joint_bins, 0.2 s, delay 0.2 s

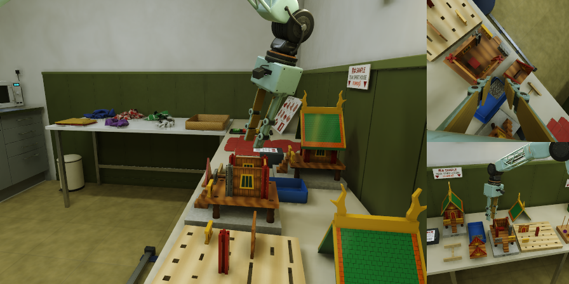R joints 51 44 82 18 63 -7, 642 -603 239, 15 26 -96, 78 57 27, 40. Torso joints 147. Camera -219 -596 427, 96 14 -23, 15 -99 0

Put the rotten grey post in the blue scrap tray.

127 117 149 119 111 160 58 128
